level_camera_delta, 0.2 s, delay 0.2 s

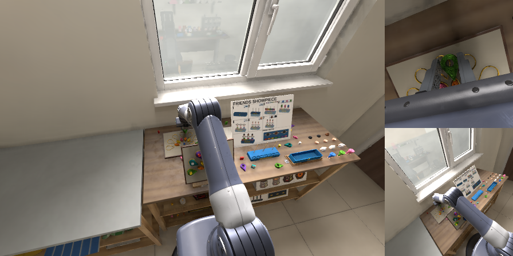R -49 720 715, -5 94 34, 99 -1 16, 30. Base. Camera 785, 0 71 71, 100 0 0

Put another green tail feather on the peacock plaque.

R479515494500495501494 B500500500
